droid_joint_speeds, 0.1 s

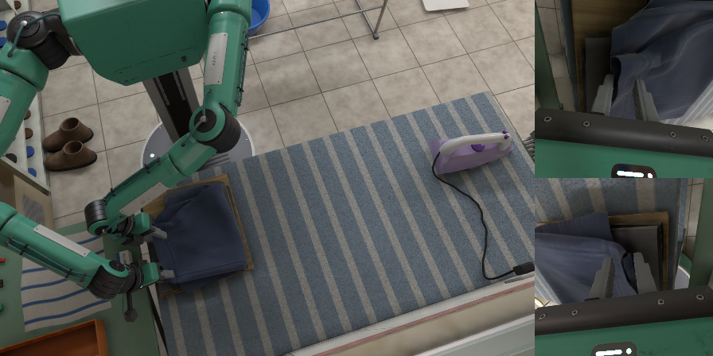R joints 83 41 -107 82 112 -52 -146, 651 -190 893, -1 44 -90, -6 -90 -44, 26. L joints 82 -23 -113 60 80 -93 79, 534 -177 897, 19 42 -89, 7 90 44, 26. Torso joints 710. Base. Camera 915 30 2037, -36 13 -93, 36 93 -1

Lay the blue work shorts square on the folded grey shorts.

[0.03, 0.00, -0.01, 0.00, -0.01, -0.05, 0.04, 0.76, 0.01, 0.01, 0.03, 0.01, 0.01, 0.01, -0.01, 0.76, 0.000, 0.000, 0.000, 0.00]
